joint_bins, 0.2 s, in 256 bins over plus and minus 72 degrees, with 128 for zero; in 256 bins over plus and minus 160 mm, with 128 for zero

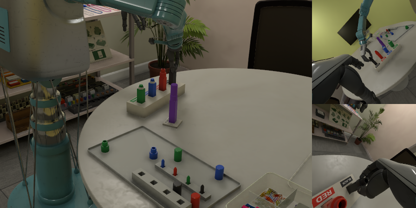R joints 79 67 -107 107 55 -28 28, 463 -286 122, 0 0 -100, 86 52 0, 19, tips 11 29 124, 22 64 125, 4 63 125. L joints 62 25 -60 88 90 -60 -41, 479 -11 234, 1 -26 -97, -4 97 -26, 96, tips 15 12 123, 21 -106 124, 4 -106 125. Torso joints 352. Base. Camera -721 -1360 747, 64 63 -45, 71 -70 2

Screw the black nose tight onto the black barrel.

124 128 133 131 117 122 144 13 128 128 128 128 128 128 128 128 128 128 128 128 128 128 128 128 255 128 128 128 128 128 128 128 128 128 128 128 128 128
